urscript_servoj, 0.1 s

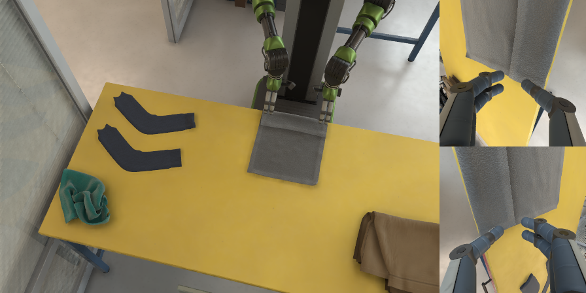R joints -23 -11 95 1 -87 23, 438 -103 869, 60 0 -80, 80 -1 60, 27, tips 0 -23 146, 12 22 147, -12 21 146. L joints -20 -12 96 1 -86 20, 437 119 868, 60 0 -80, -80 0 -60, 27, tips 0 22 146, 12 -21 147, -12 -21 146. Torso joints 797. Base. Camera 1405 -36 2328, -45 -14 -88, -23 97 -3
servoj([-0.4010, -0.1901, 1.6546, 0.0207, -1.5106, 0.4066]) # right
rq_move(200) # right
set_thumb([0.000, -0.023, 0.146]) # right
set_index([0.012, 0.022, 0.147]) # right
set_middle([-0.012, 0.021, 0.146]) # right
servoj([-0.3504, -0.2079, 1.6691, 0.0185, -1.5063, 0.3454]) # left
rq_move(201) # left
set_thumb([0.000, 0.022, 0.146]) # left
set_index([0.012, -0.021, 0.147]) # left
set_middle([-0.012, -0.021, 0.146]) # left
set_torso([0.797])
set_base([0.000, 0.000, 0.0000])

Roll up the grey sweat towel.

servoj([-0.4241, -0.2287, 1.6727, 0.0061, -1.4522, 0.4300]) # right
set_index([0.012, 0.021, 0.146]) # right
servoj([-0.3716, -0.2503, 1.6863, 0.0043, -1.4338, 0.3675]) # left
rq_move(202) # left
set_middle([-0.012, -0.022, 0.146]) # left
set_base([0.000, 0.000, 0.0002])
